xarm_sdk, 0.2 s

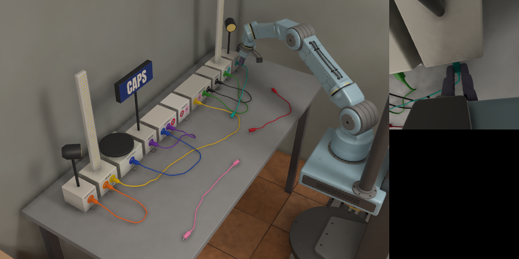R 714 -285 51, 23 0 -97, 0 -100 0, 11. Base. Camera -160 1543 1286, 41 -65 -64, -84 -54 1
arm.set_servo_cartesian([713.9, -284.8, 51.4, -179.9, -13.4, 0.0])
arm.set_gripper_position(135)
base.move(0.0, 0.0, 0.0)

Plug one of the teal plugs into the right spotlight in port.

arm.set_servo_cartesian([723.2, -284.7, 51.3, -180.1, -14.2, 0.3])
arm.set_gripper_position(0)
